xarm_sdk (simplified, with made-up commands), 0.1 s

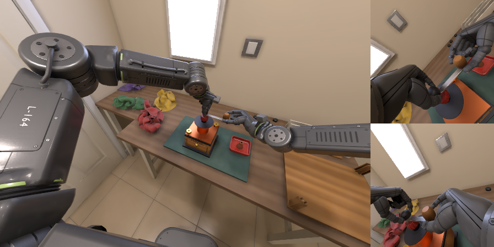R 545 -84 229, 22 91 -36, 97 -24 0, 18, tips 13 18 105, 13 61 105, 5 36 62, -8 34 56, -18 33 50. L 565 -2 235, -1 1 -100, -91 42 2, 11, tips 14 -22 104, 13 -54 105, 6 -37 56, -8 -33 51, -18 -33 46. Base. Camera 134 14 575, 70 13 -70, 18 -98 0
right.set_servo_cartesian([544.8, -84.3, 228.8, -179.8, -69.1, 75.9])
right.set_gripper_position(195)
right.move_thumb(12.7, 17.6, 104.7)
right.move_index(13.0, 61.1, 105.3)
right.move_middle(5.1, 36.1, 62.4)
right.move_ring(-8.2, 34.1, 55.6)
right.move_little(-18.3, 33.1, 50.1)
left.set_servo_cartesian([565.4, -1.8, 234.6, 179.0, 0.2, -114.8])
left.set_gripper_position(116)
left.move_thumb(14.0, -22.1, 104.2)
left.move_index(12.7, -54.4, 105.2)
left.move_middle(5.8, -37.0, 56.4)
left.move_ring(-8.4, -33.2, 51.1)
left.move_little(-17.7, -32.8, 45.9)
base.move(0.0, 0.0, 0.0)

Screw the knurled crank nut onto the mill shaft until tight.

right.set_servo_cartesian([544.9, -84.7, 228.7, -179.8, -69.1, 75.9])
right.set_gripper_position(193)
right.move_thumb(12.8, 18.0, 103.9)
right.move_middle(5.8, 36.2, 62.0)
right.move_ring(-9.0, 34.1, 55.6)
right.move_little(-18.1, 33.2, 50.2)
left.set_servo_cartesian([565.6, -0.8, 235.1, 180.0, -0.1, -145.3])
left.set_gripper_position(0)
left.move_thumb(13.4, -33.6, 101.3)
left.move_index(14.9, -42.9, 102.3)
left.move_middle(5.8, -37.0, 54.4)
left.move_ring(-8.4, -33.2, 49.1)
left.move_little(-17.7, -33.8, 43.9)
base.move(0.1, -0.1, 0.0)
